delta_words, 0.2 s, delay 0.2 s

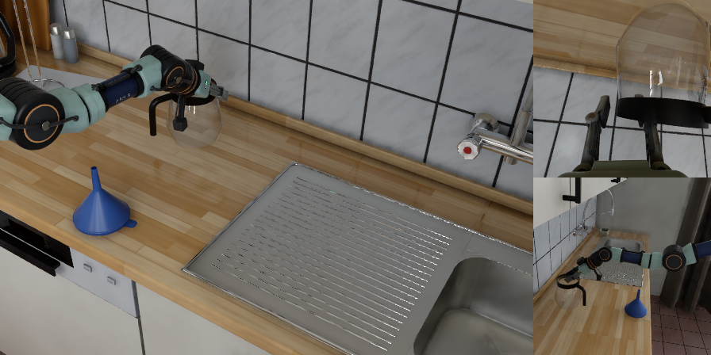R -101 760 1290, 37 64 68, -92 14 37, 40. Base. Camera 886, 2 61 79, 100 -3 0

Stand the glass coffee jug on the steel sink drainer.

R up 2 away 1 tipaway 0
